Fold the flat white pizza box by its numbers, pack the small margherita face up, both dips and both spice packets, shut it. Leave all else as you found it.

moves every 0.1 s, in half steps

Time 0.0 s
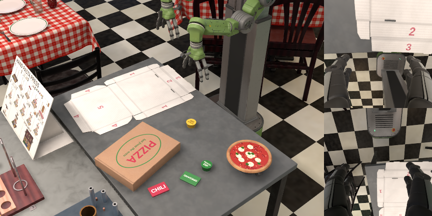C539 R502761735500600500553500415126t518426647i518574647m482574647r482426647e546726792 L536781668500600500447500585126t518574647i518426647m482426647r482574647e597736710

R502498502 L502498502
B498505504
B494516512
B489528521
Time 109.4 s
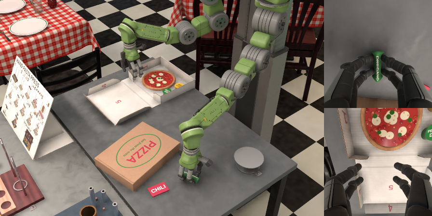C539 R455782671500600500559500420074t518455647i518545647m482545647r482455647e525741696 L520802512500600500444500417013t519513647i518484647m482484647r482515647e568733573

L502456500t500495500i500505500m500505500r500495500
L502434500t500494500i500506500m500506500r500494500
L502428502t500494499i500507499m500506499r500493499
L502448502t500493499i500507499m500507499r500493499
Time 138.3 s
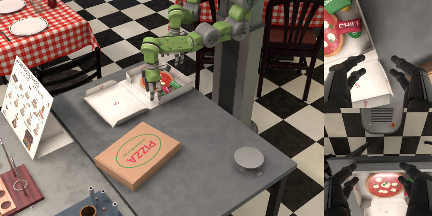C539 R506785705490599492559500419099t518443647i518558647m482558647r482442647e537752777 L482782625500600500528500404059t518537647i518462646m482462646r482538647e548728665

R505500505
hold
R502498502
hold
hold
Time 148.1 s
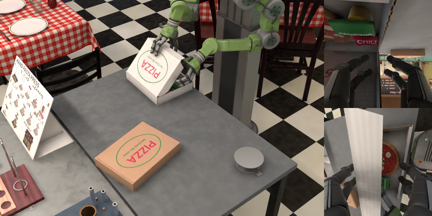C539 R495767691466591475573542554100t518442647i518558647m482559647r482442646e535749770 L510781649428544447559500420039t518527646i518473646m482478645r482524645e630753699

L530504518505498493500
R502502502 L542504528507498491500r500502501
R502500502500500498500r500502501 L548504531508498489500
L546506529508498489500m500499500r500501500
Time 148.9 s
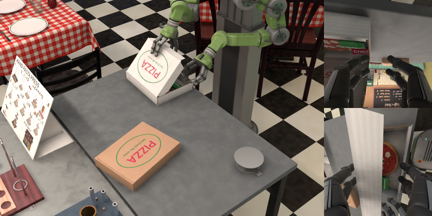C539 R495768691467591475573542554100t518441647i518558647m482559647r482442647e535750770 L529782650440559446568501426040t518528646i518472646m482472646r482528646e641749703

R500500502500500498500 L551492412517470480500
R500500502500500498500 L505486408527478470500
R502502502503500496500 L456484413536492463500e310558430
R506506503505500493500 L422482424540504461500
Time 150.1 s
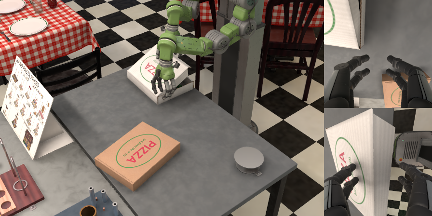C539 R503776697488599492580514559100t518442647i518558647m482559647r482442646e534745769 L491777619490599491566500424040t518528646i518472646m482472646r482528646e558738667

R504518503513500482500 L385516538503512496500
R493516495510500485500r500501500 L395524554503510496500
R485516490505500491500 L409538572502508498500
R478516487 L427548588502504498500
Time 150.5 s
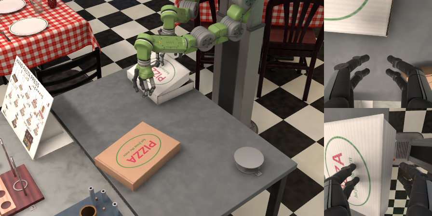C539 R502779696499600499580502559100t518442647i518558647m482559647r482444647e532743763 L469782629493600494560500420040t518528646i518472646m482472646r482528646e542733666

R476514484r500498500 L439554598
R483508489 L451556602502500498500
R493504495r500498500 L463554600503500496500
R493506493497500504500r500498500 L494538580505500495500
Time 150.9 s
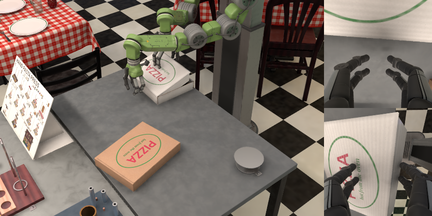C539 R498781694499600499580501559101t518442647i518559647m482559647r482443647e530744760 L457792650495600496560499420040t518528646i518472646m482472646r482528646e534733674

R485510490497500506500 L523524554507500493500
R484512488495500507500i500499500r500498500 L523510526
R486514488493500509500r500498499
R488512488493500509500m500498500r500498499 L506502503t501499500
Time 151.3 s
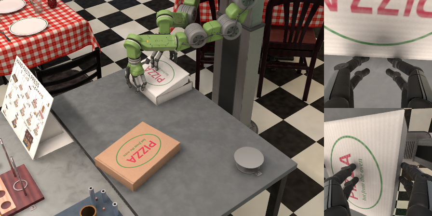C539 R495784691495600495580507559103t518442647i518561646m482560647r482442647e529748759 L460795657498600499560500420040t518529646i518472646m482472646r482528646e536735676

R489510490495500507500t500501500m500499500r500500499 L504502503
R493510493495500507500t500505500i500491501m500493501r500507501
R497510495t500507501i500488502m500489502r500510502
R500510500t500507501i500486502m500487502r500511502 Lt501498500
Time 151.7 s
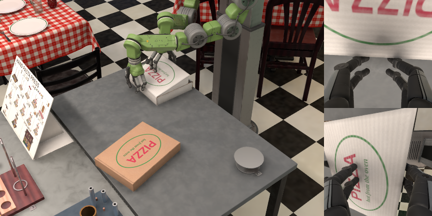C539 R493786690490599492580512559099t518445647i518560646m482559647r482445647e530751760 L460795657498600499559500420041t518529647i518472646m482472646r482528646e536735676

R502510500t500506500i500486502m500488501r500510501
R506512503505500495500t500504500i500490501m500492501r500507501
R507510505510500487500t500501500i500494501m500496500r500505501
R507512505515500482500t500499500i500498500m500500499r500503501
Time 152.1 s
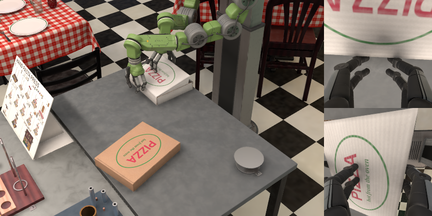C539 R493787690492599493580511559092t518446647i518554648m482553648r482445647e530751760 L460795657498600499559500419040t519529647i518472646m482472646r482528646e536735676

R505516505517500478500t500499500i500500499m500502500r500502501 Lt500498500
R504516503517500480500i500500499m500502500r500502501 Lt500497500
R504516503515500482500t501500500i500498500r500502501 L500500500
R500512500512500486500t500501500i500497501m500499500r500502501 L489490492497500504500
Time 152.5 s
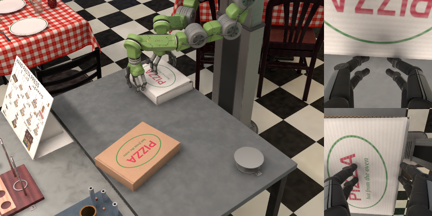C539 R494789690502600501580498560097t518445647i518557647m482558648r482443647e527748756 L460795657499600499559500420039t518527647i518472646m482472646r482528646e536735676

R498506500507500491500t500499500m500499499 L480470483495500505500t500499500
R496502497t500497500i500501500m500501499r500499500e492484489 L492430475495498505500t500501500e491490495
R496502497503500496500r500498500 L514404470497498506500t500502500
R494500497r500496500 L554426451497496506500
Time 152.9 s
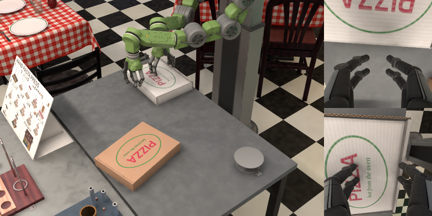C539 R493789690506600504580493560098t519442647i518557647m482557647r482445647e525745753 L458783652494600496560500420038t519527647i518472646m482472646r482528646e535733675

R496496497e493500491 L590464434495494505500e571510486
R502490498499500504500 L610490423495494503500
R508482501495500507500 L612494421495494503500
R515470510490500515500 L614496424495492503500
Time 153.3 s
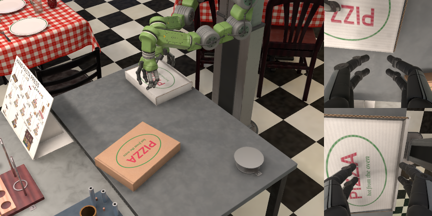C539 R493788689504600503580495560099t519442647i518557647m482558647r482441647e526745754 L478778637490599493563500422040t519528647i518472646m482472646r482528646e552737673

R516454514487500520500r500501500 L614494426495492503500
R518444517485500522500 L614496426495494503500
R518440513485500522500 L608496427495494503500
R518440513485500522500 L590498438496494501500
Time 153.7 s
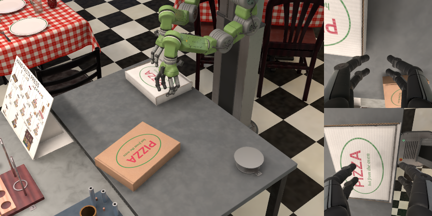C539 R496777692489599491579514559100t519442647i518557647m482558647r482442647e531746762 L501777622487599489567501426040t519528647i518472646m482472646r482528646e567741672

R516444512487500520500 L565498455496496501500
R513454510490500515500 L536498477
R509466507492500511500
R505482505 L502500500
